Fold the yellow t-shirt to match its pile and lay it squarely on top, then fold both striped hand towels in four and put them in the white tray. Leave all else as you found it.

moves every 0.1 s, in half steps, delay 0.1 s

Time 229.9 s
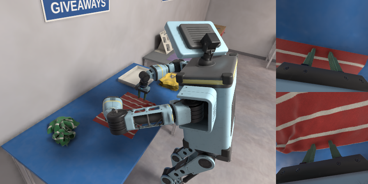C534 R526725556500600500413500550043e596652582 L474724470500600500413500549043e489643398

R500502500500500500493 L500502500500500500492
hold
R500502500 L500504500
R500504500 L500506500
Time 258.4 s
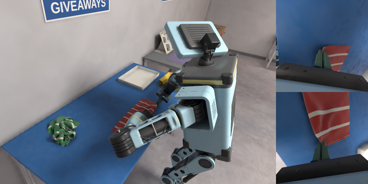C534 R558722538467593518419462546003e621656589 L508721450468593519419463546002e497646371

R504498498499500499510 L504498498499500499510
R508496497498500496523 L507496495499500499523
R512490492497500495500 L511490494498500496500
R516486491495500493512 L515486492495500493512
R515480492497500492500 L515480492494500492500
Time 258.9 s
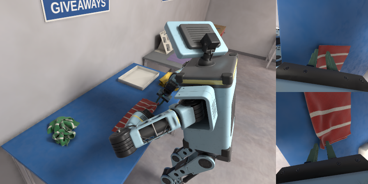C534 R559720537470594517419465546026e621656589 L509720449469594518419465546025e497646371

R511478494497500492503 L512478495495500490503
R507476495495500493500 L507476495497500492500
R504476498495500493500 L504476498495500493500
R501474499495500493500 L503474500495500493500
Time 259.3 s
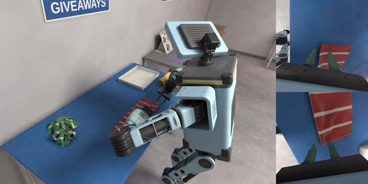C534 R562716536475596514417471548037e621654590 L512715448475596515417471548037e496643370

R501474499497500492503 L500474500497500495503
R503474500498500493500 L500474500497500495500
R501476499497500495500 L500476500495500493500
R500482500 L500482500
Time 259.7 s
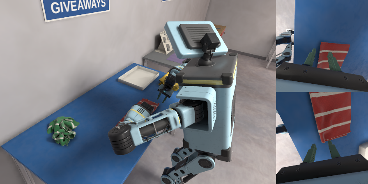C534 R562710535480597512416477548040e620651591 L512710448479597512416476548040e495640371

R499490501498500496500 L500490500
R500494500 L500494500500500497500
R500498500500500500500
R500500500 L500500500500500500500
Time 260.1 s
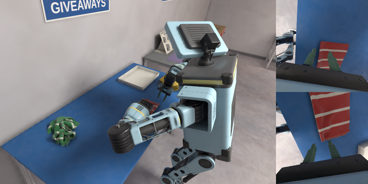C534 R562707535482598510415480549040e619649591 L512707448483598510415480549040e495638370

hold
hold
R498498496499502499500 L495498506500502497500
R497494492496504499503 L489496515500504497503
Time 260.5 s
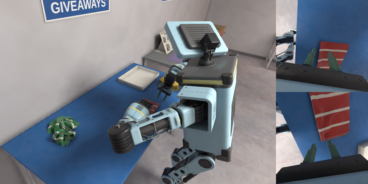C534 R562707536482598510415479549040e619649591 L512707448482598510415479549040e495638371

R492490485493510499500 L479492529500510494500
R490488478490514496504 L473488543498516490504
R486484471486520495500 L462482557498522485500
R483480466483524495503 L456480568498526482504e479478554
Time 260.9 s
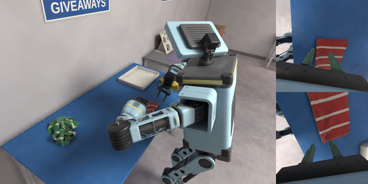C534 R561705532484599507418483555047e616650590 L508705453487599511418484555046e493637374

R482482463483526495500 L456482573498528485500
R481484461483528495503 L461484570498530485503
R480488463484528497500e468506488 L468486565499530486500
R480490466489528498503 L474488560499528489503
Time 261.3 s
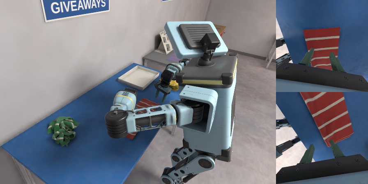C534 R556701524488599496432495573053e608652587 L499701470504600509432496573053e488633390

R481492464491528498500 L483494555500528492500
R481496464493528499500 L490498550500530492500
R478500464496528502500 L497500548501530493500
R477502466499530501500 L501502547501530493500
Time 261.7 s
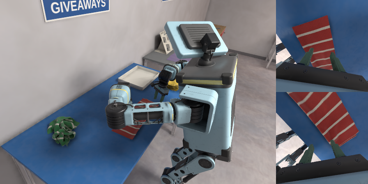C534 R552700516488599493449501586056e600656583 L495699482513599507449501586056e487634402

R474504466497532503500 L504506544501532496500
R473506468499532504500 L504508544501532496500
R471508469499532504500 L507508544501532496500
R471508469497532506500 L508508542503532497500
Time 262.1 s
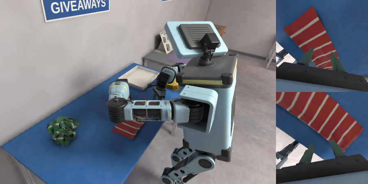C534 R547701510485599495468500595056e594659578 L496700490518598504468502595056e488636411

R472510472499532507500 L508510539503532497500e508502548
R472510475499532507500 L509512538503532497500
R473512476500534506500 L510512533503532497500
R475514477500532506500 L512514529501532496500
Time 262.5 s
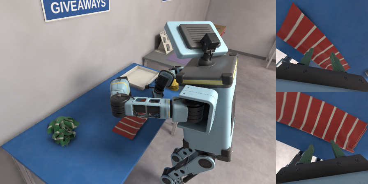C534 R540703503480598499495500600056e587665569 L498703500521598501495500600056e490637424

R476514479500532506500 L511514526500532497500
R478516483499532504500 L513516522500532497500
R478518486499532504500 L514520520500532497500
R479522487500532506500 L515524516498530496500
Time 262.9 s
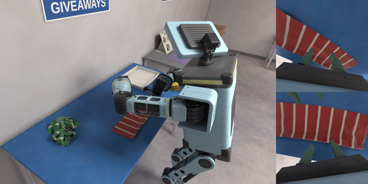C534 R535707499477597504519500598056e584669562 L501706505523597495519500598056e493640432

R481526488502532504500e488516471 L516526515498532496500
R482528490502530504500e490514472 L516528512500532497500
R484524491500526503500 L515524508500526497500
R487520494500522503500 L512520505500520497500
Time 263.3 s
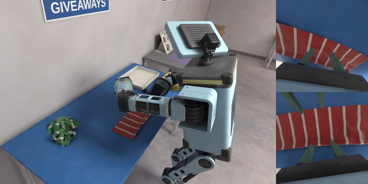C534 R532711497476597510538500592056e582672557 L504711508524596490539500592056e496642438

R491514498501514501500 L510514504499514499500
R496510499501508501500 L504508501500508500500
L501504501500504500500
hold
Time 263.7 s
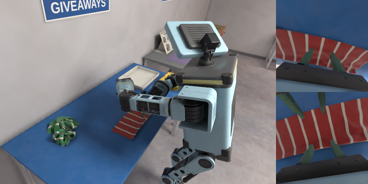C534 R530715496476596514549500587056e581675554 L506714509524596487549500587056e498644440

hold
hold
R500504500 L500504500
R500508500 L500508500
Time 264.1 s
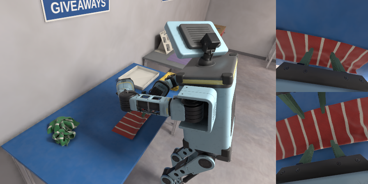C534 R529715496476596514549500587056e581675554 L506714509524596486550500587056e498644441

R500516500 L501516499
R500522500 L501524499
R499526499 L503528500
R499526499 L501526501
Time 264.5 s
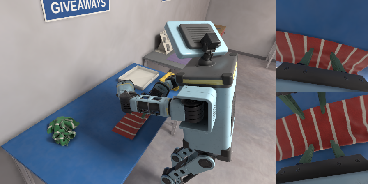C534 R530719496476596514549500587056e582676554 L506718509524596486549500587056e499646441

R501518499 L500518500e503502505
R500512500 L500512500
hold
hold
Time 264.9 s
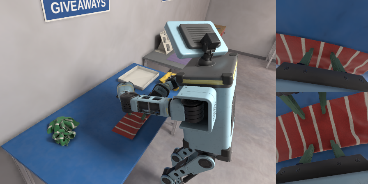C534 R529722496476596514549500587056e583677553 L507722509524596486549500587056e500647442

L500500500
hold
R500500500
R500502500 L500504500
R499506501 L501508499
R499508501 L503510500
R497508500 L503508500
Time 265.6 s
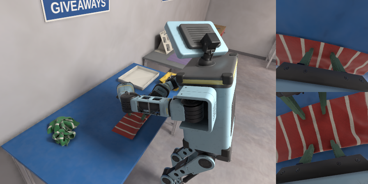C534 R529723496476596514549500587056e584677553 L507723509524596486549500587056e500648442

R497506500 L504508498
R499506499 L503510497
R499508501
R499508501499500499494 L503510497499500499494
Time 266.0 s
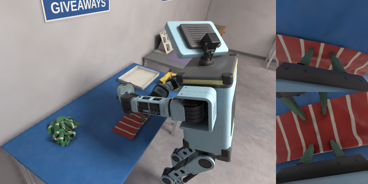C534 R529724496476596514549500587056e584677553 L507723509524596487549500587056e500648442

R497506503 L503508497
R499506501
R499506501
R499506501500500500496 L501508499499500501496
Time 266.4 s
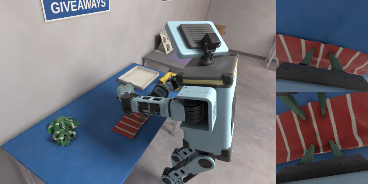C534 R529725496476596513549500587050e584678553 L507723509524596487549500587050e500648442

hold
R499506501500500500495 L500508497499500499494
hold
R499506501500500500494 L500508497500500500496
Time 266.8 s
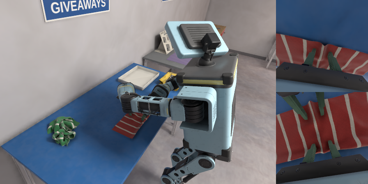C534 R529725496476596513549500587042e584678553 L507723509524596487549500587041e501648442

hold
R500506500500500500496 L500508497497500500494
hold
R500508500500500500494 L500508497500500500496
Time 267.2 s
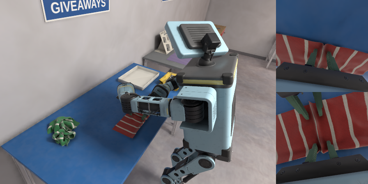C534 R529725496476596514549500587032e584678553 L507723509524596487549500587032e500648442

hold
R500506500500500500496 L500508497499500499494
hold
R500508500500500500494 L500508500500500500495
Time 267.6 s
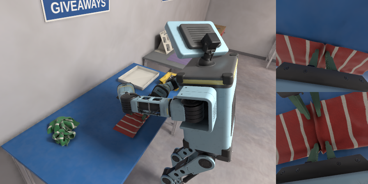C534 R528725496476596514549500587023e584678553 L507723509524596487549500587022e500648442

hold
R500508500499502499495 L500508497500500500495
hold
R501508501500500500495 L500510497497500500496
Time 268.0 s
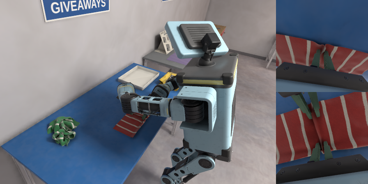C534 R528725496476596514550500587014e584678553 L507723509524596487549499587014e500648442

hold
R500508500501500499497 L498508496500500500497
R500508500500500497500
L500510497499500499495
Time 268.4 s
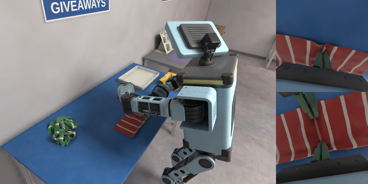C534 R528725496475596514550500587003e584678553 L507723509524596487549500587005e500648442

hold
L500508497
hold
hold
hold
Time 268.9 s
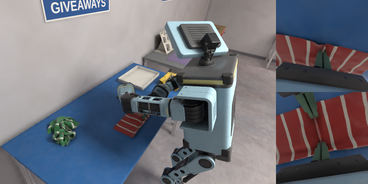C534 R528725496476596514550500587003e584678553 L507723509524596487549500587002e501649442

L500510497
hold
hold
L500508497
hold
hold
L500510497
hold
hold
hold
L500508497
hold
hold
L500510497
hold
hold
hold
L500508497
hold
hold
L500510497
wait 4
L500508497
hold
hold
L500510497
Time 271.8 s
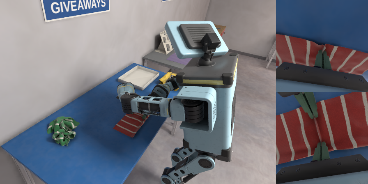C534 R528725496476596514550500587003e584678553 L507723509524596487549500587002e501649442

hold
hold
hold
hold
L500508497
hold
hold
L500510497
hold
hold
hold
hold
L500508497
hold
hold
L500510497
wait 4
L500508497
hold
hold
hold
R501506501 L500506497
R501500501 L500500497
R501492501 L497492497
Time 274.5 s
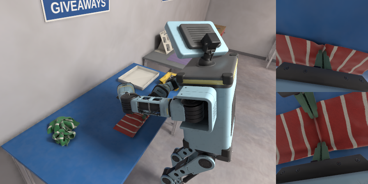C534 R528725496476596514550500587003e584678553 L507723509524596487549500587002e500649442

R503480500 L497482500
R501474499 L499474501
R501474499 L500474500
R501476499 L499476499
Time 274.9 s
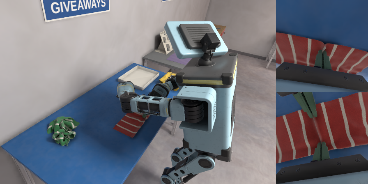C534 R529722496476596514550500587002e583677553 L507720509524596486549500587002e500647441

R503476497 L497478500
R503482500 L497484500
R503490500 L497490500
hold
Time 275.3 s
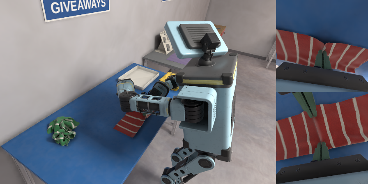C534 R529717496476596514550500587002e582676553 L507715509525596486549500587002e498645440

R501500499
L500500500
hold
hold
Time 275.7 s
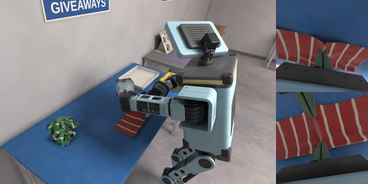C534 R529716496476596514550500587002e582676553 L507714508525596486549500587002e498645440

L500502503501500501540
L500504503501500501540
L501508501500502500540
L501514501499502499540
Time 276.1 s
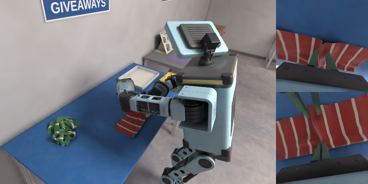C534 R529716496476596514550500587002e582676553 L507715509524596487550500587039e499645440

L500516500500500500540
L501514499500498500536
L500514497
L500514500500500500500
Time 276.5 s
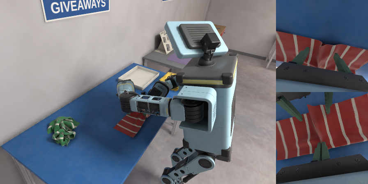C534 R529716496476596514550500587002e582676553 L507718509524596486549500587088e499646441

L500514500
L501512501
L500512500
L500508500
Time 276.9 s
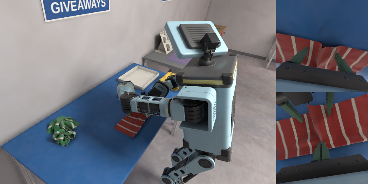C534 R529716496476596514550500587002e582676553 L507721509524596487549500587089e500648441

hold
L500502500
hold
hold
hold
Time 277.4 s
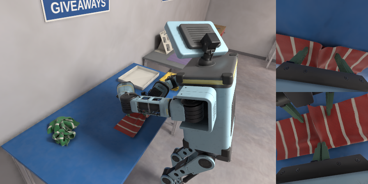C534 R529716496476596514550500587002e582676553 L507721509524596487549500587089e500648441

L501502499
L501506499
L501508499
L501506499
L503506500
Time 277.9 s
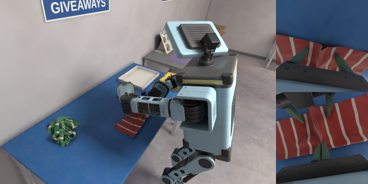C534 R529716496476596514550500587002e582676553 L507722509524596487549500587089e500649441

L501508499500500500495
L501508499
L501506499500500500490
L501508499500500500490
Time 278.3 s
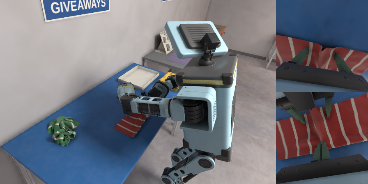C534 R529716496476596514550500587002e582676553 L508723509524596487549500587074e501649441

L501508499499500501503
hold
L501506499499500499492
hold
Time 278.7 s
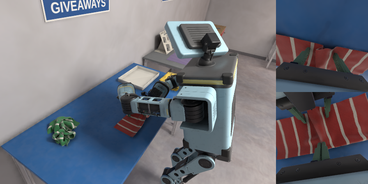C534 R529716496476596514550500587002e582676553 L507723509524596487549500587077e501649441

hold
hold
L501506499499500501494
hold
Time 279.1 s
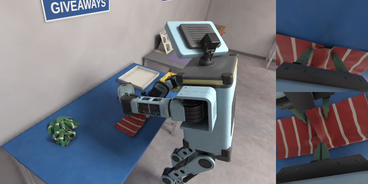C534 R529716496476596514550500587002e582676553 L508723509524596487549500587063e501650441

L500506500500500500493
hold
L500506497
hold
L500506497499500501493
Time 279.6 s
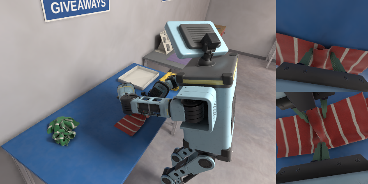C534 R529716496476596514550500587002e582676553 L508723509524596487549499587056e501650441

hold
hold
L500508497499500499500
L500506497499500499494
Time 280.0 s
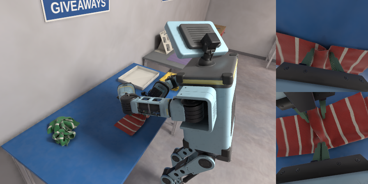C534 R529716496476596514550500587002e582676553 L508723509524596487549500587050e501649441

hold
L501508499500500500493
hold
L500506497
